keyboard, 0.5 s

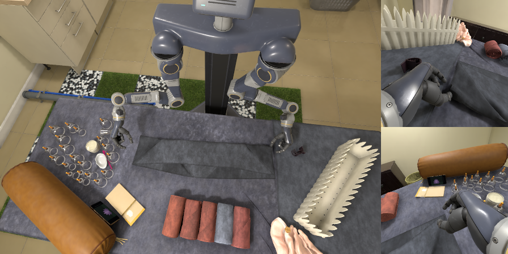R -400 980 337, 48 71 -52, -77 6 -63, 17, tips 15 24 124, 15 69 125, 6 44 74, -10 40 66, -22 39 60. L 402 1122 343, -60 68 -41, -57 0 82, 17, tips 15 -25 124, 15 -69 125, 6 -44 74, -10 -40 66, -22 -39 60. Camera 1135, -6 92 40, 100 7 0

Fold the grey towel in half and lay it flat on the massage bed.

L> a4 s2 x9 thumb 0 -7 -1 index 1 7 0 little 1 0 0
